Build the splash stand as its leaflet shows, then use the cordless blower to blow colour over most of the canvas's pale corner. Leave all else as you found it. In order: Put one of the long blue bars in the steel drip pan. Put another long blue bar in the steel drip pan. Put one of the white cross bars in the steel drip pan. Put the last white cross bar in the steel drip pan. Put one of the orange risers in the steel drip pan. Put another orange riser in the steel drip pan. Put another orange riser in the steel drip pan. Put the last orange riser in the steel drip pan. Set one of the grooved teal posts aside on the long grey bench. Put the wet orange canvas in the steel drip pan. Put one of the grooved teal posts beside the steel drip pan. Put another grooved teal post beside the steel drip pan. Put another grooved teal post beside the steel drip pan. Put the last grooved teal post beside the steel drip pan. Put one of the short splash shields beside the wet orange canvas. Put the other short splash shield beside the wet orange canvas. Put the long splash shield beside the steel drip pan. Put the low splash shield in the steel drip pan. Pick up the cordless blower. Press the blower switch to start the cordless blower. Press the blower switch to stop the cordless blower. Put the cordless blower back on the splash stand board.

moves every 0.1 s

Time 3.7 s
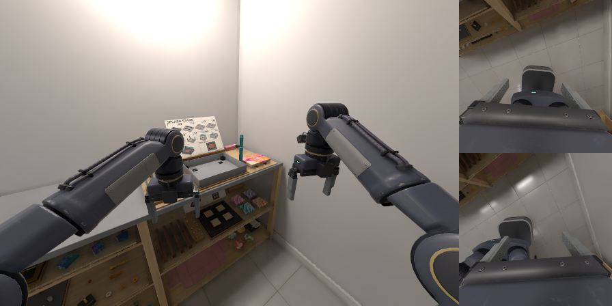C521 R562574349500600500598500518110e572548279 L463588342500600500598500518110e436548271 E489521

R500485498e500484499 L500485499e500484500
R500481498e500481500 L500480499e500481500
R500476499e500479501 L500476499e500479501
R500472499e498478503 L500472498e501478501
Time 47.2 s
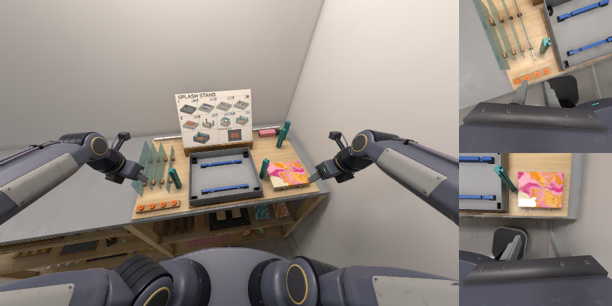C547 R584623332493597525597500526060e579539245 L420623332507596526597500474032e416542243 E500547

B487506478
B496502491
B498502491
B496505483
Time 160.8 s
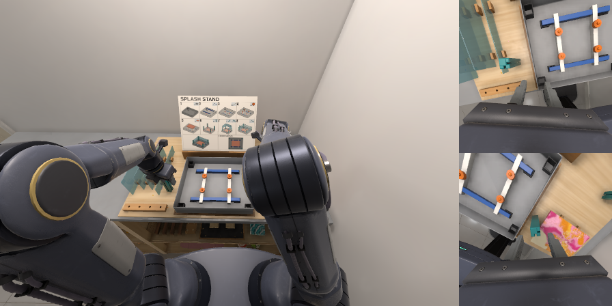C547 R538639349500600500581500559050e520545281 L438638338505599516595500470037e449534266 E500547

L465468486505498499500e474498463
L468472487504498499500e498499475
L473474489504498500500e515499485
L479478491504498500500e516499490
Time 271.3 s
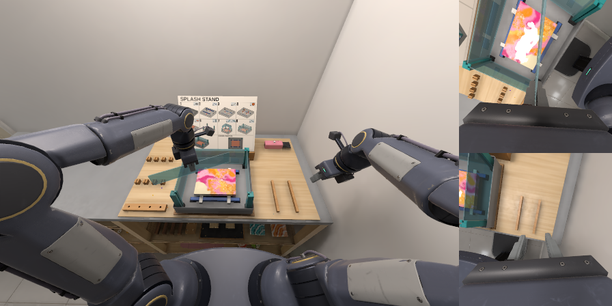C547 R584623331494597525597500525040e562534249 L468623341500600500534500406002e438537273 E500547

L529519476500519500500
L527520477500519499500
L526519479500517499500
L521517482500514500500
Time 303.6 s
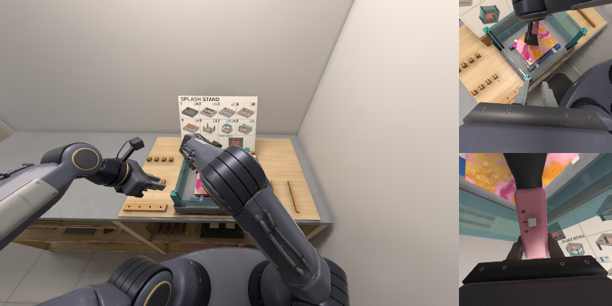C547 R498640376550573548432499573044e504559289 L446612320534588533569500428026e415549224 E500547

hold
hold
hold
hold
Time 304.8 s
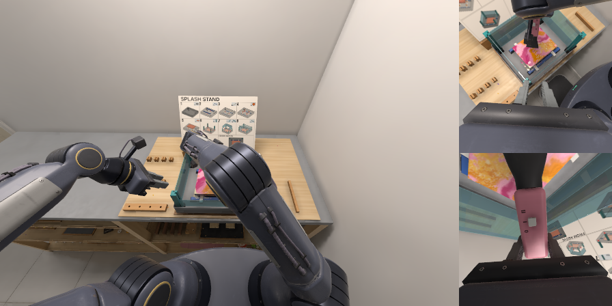C547 R499638377549574546433499574044e507557290 L448612321536587534569500428026e415548226 E500547

R512473500493504509500 L528500528510502489500
R513470501492504509500 L532500532511502488500
R512471500493504508500 L533500533511502487500
R510477500494503507500 L534500533512502487500
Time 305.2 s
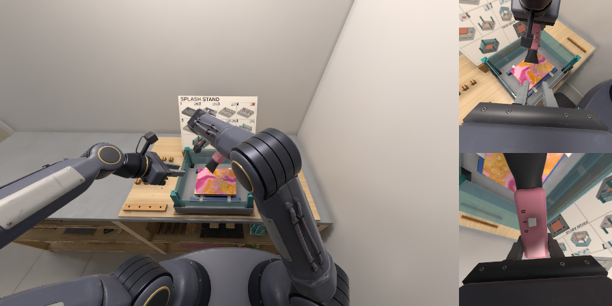C547 R504625377541585534437499578044e518552293 L461613336552572545566499425026e414544237 E500547

R507483500496502505500 L533499532512502487500
R505489500498501503500 L530499530511501488500
L526499527510501489500
L526499526510501489500
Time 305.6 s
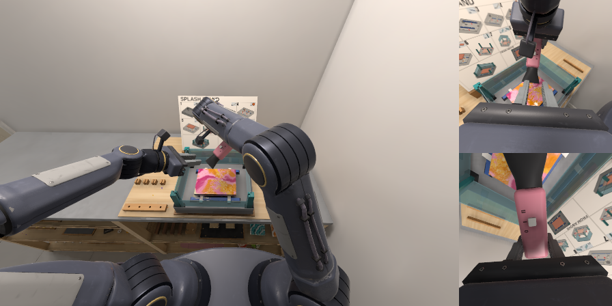C547 R505621377537588530439499579044e522550294 L473613348564555553564499423026e420540252 E500547

L528498528511501489500
L526498528511501489500
L520498522509501491500e531498537
L514498515506500494500e522500526
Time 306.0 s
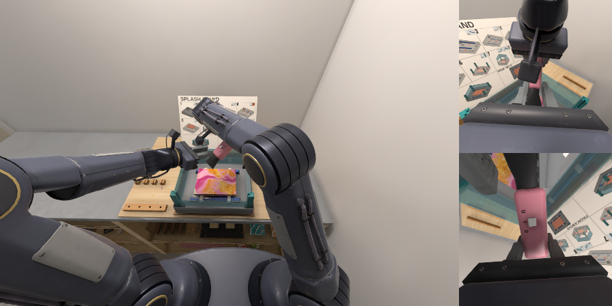C547 R505621377537588530439499579044e521550293 L483613359572538558563500422026e434537269 E500547

L507497505503500497500
L502498500
hold
hold
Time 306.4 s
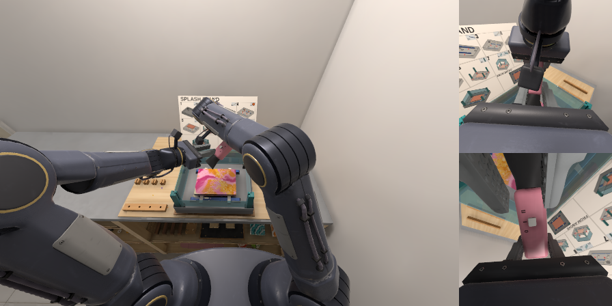C547 R505621377537588530439499579044e521550293 L485613361573534559563500422026e437537272 E500547

L509503506501500499500
L516507511502500498500
L518508513
L515507511501499499500
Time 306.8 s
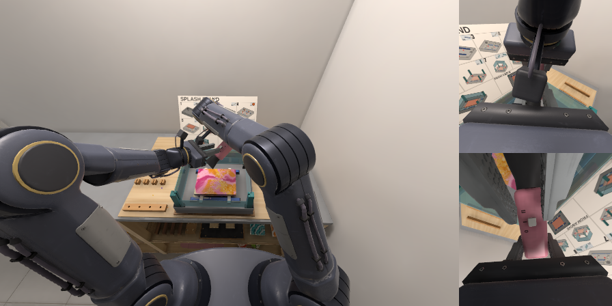C547 R505621377537588530439499579044e521550293 L490615365574532559563500422026e442538278 E500547

L512504508
L510503506
L507501503
hold
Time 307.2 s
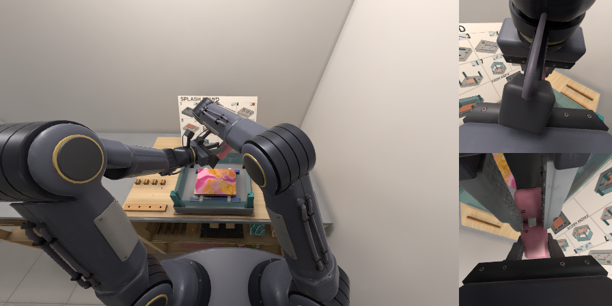C547 R506621377538588530439499579044e521550293 L493617368574531560563500423026e446539282 E500547

hold
L501500499500500500474
hold
hold
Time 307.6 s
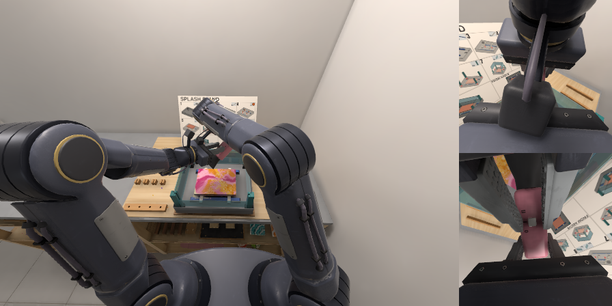C547 R506621377538587530439499579044e521550293 L494617368574531560563500423026e446539282 E500547

hold
hold
hold
L502499499
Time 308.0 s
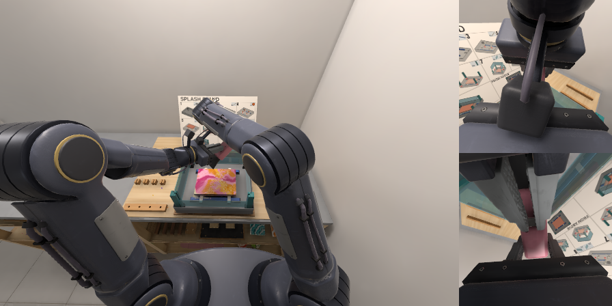C547 R506621377538587530439499579044e521550293 L494617368574531560563500422010e446539282 E500547

L504498501
L506496503
L508494505
L508494505
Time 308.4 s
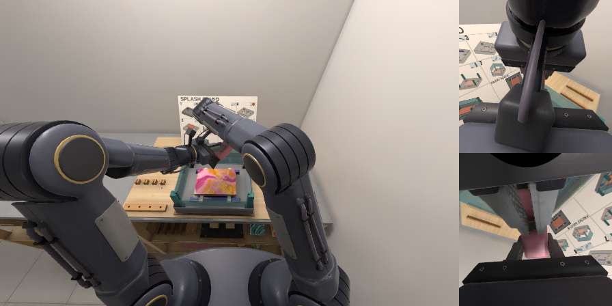C547 R506621377538588530439499579044e521550293 L495616369574531560563500422010e446539282 E500547

L505496502
hold
L502498500
hold
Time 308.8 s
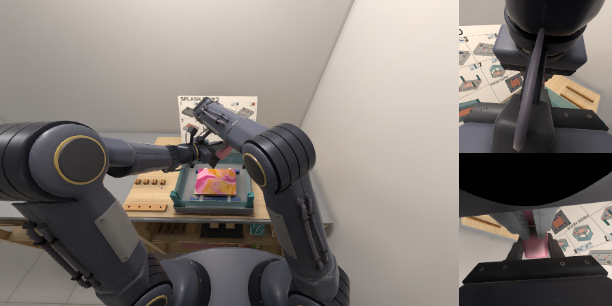C547 R506621378538588530439499579044e521550294 L496615370574532560563500422010e447538282 E500547

L502498500500500499516
hold
hold
hold
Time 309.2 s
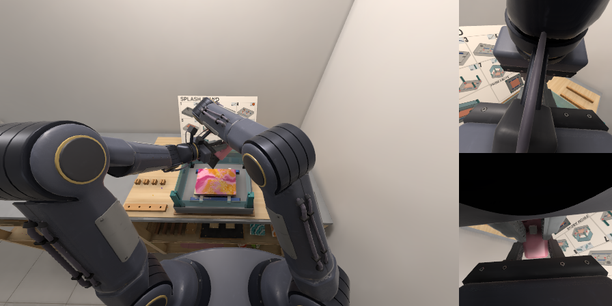C547 R506621377538588530439499579044e521550293 L496615370574531560563500422022e447539282 E500547

L500499497
L492496491
L482492484
L470489476
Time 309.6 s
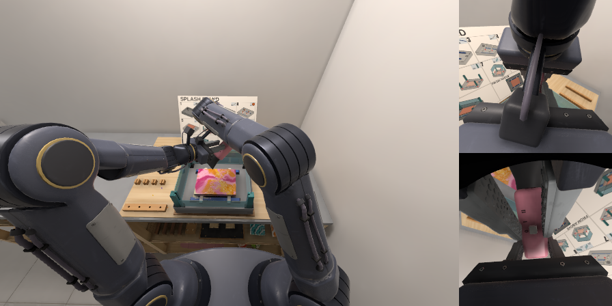C547 R505621377537588530439499579044e521550293 L494614368574531560563500422026e443538279 E500547

L463489472499499501500
L463494475495496504500
R501499498499501500500 L467501480489494507500
R504499496499504501500 L467505483486492509500
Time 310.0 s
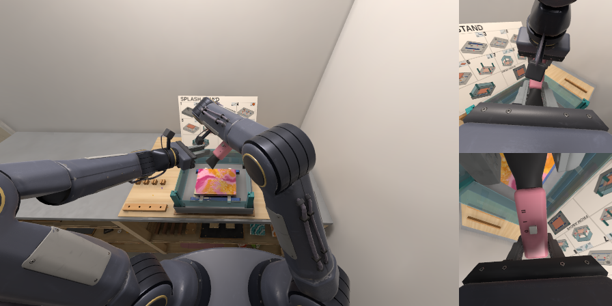C547 R505621377538588530439499579044e521550294 L478611357569539561567497426026e430537263 E500547

R506499494500508501500 L466506484486491509500
R508499491500513502500 L466507484486490509500
R509500489499516502500 L466508484486490509500
R511500488499518503500 L466507485487491510500
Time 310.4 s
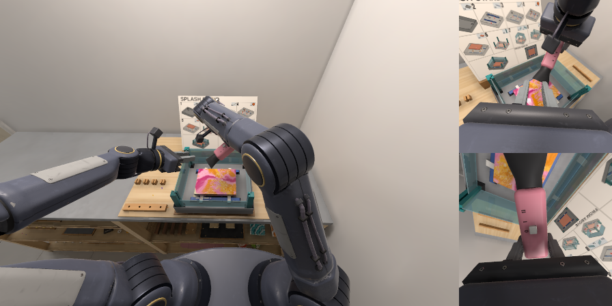C547 R508621374540589522453499589044e521551294 L463614351555559559577492437026e419541250 E500547

R512500487499518503500e497501500 L466507484486491510500
R512499487499519503500e498501500 L464508483485490510500
R510499488499519503500 L465508483486490509500
R510500489499519503500 L465508483486491509500
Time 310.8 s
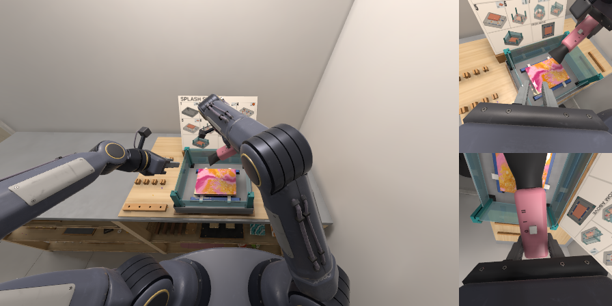C547 R512621370541591510479498598044e521551294 L448618345538576552586492449026e417542243 E500547

R509500489499518502500 L466507482486491509500
R509500490499519502500 L466507482486491510500
R509500490499519503500 L465506482486491510500
R511500490500519503500 L466506482486491509500
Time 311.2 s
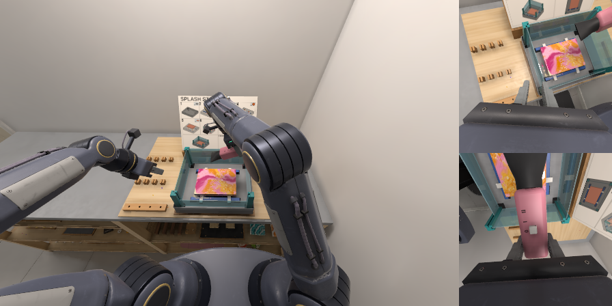C547 R516622366539592498506499600044e522551296 L433621338521589540592495462026e418542241 E500547

R513500489501519503500 L468505483487491508500
R514501489501519503500 L474504485489493507500
R513501490501519503500 L482502489492495506500
R512501492501519502500 L491501494496497504500
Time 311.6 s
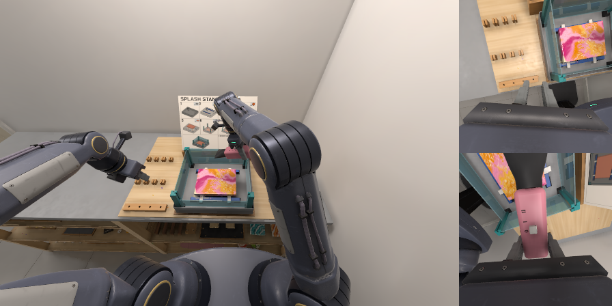C547 R521623362534593489534499594044e525550295 L421623332508596526596499473026e419541242 E500547

R511502493501518502500 L498500497
R511502494502518503500
R511502496502519503500e503499501 L501499499500500500500
R510502497501519503500
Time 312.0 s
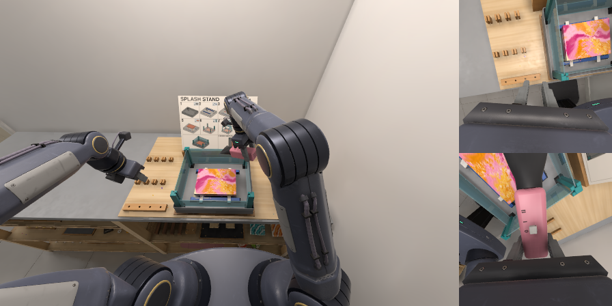C547 R525624360528595484555498584044e527549296 L421623332507597525596500474026e419541243 E500547

R510503498501519502500 L501499499
R510503499502519502500
R510503500502519502500
R510503501502519502500
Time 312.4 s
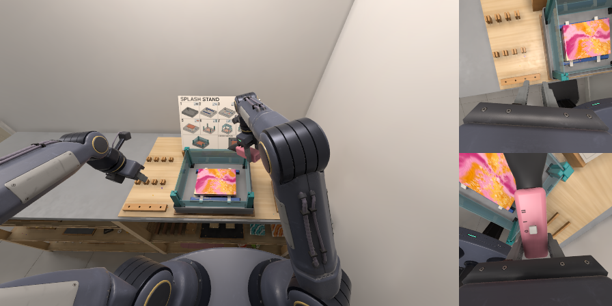C547 R529626360519596478578499562044e529550297 L421623332507597525596500474026e419541243 E500547

R510503502503518502500
R511504503503519501500
R511504503503519501500
R510505504503519501500
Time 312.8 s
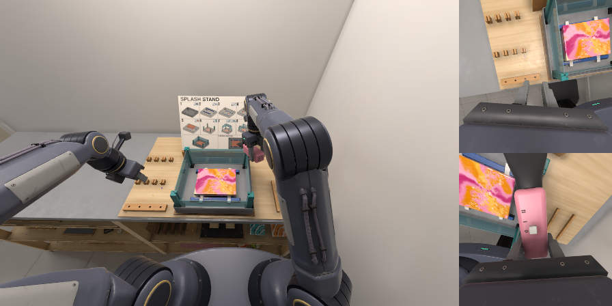C547 R533628361511597477592499539044e531550299 L421623332507597525596500474026e419541243 E500547

R510504505503519501500
R510505506503519501500e500504505
R510505506503518501500
R510505507503518501500
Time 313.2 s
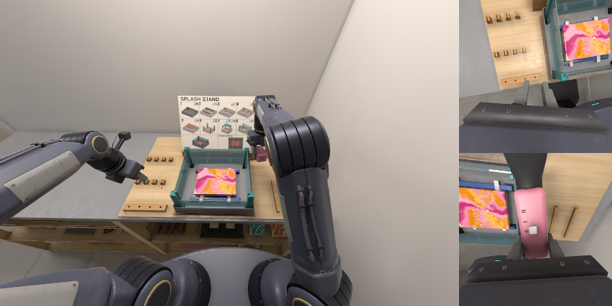C547 R536631363505598479599499515044e531551301 L421623332507597525596500474026e419541243 E500547

R511505508503519501500
R511506510503519500500
R511506510503519500500
R511506510503518499500
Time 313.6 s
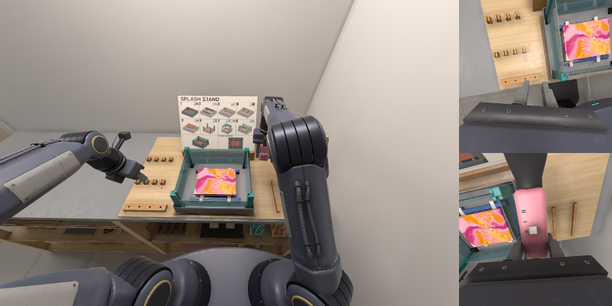C547 R541634368498598482599499484044e533553304 L421623332507597525596500474026e419541242 E500547

R511506511503518499500
R511507512503519499500
R511507513503519499500
R511507514503519499500
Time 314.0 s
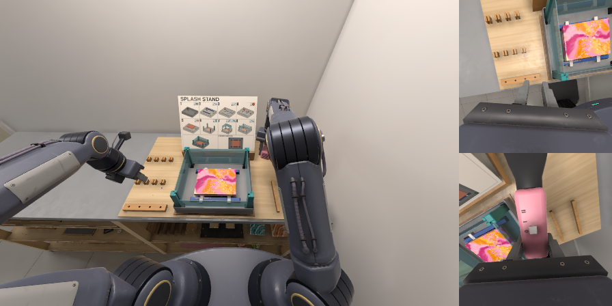C547 R545637373495599487591499458044e533556308 L421623332507597525596500474026e419541242 E500547

R511507515503518499500
R511508516503519499500e497512512
R512508516503519498500
R511508516503519498500
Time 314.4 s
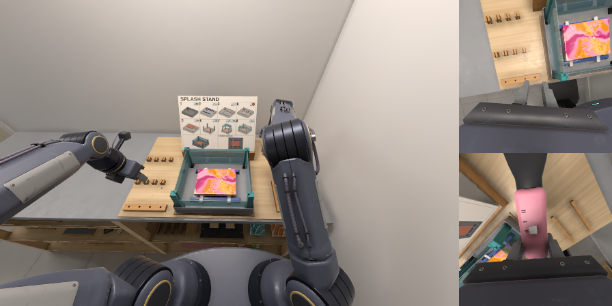C547 R549641379494599491578499437044e533560313 L421623332507597525596500474026e419541242 E500547

R512508517503519498500
R512509518502519498500
R512509519502518498500
R512509519502518498500
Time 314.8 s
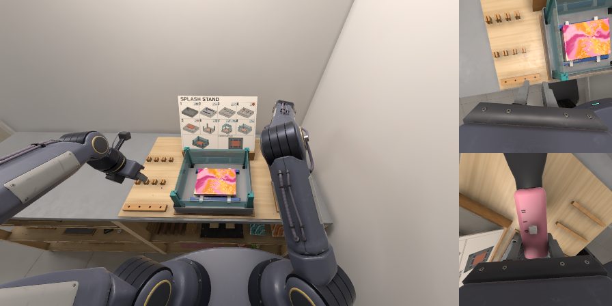C547 R554645387495600495558499418044e534567318 L421623332507597525596500474026e419541242 E500547

R512509520502519498500
R512510520502519497500
R512510520501519497500
R511510520501519497500
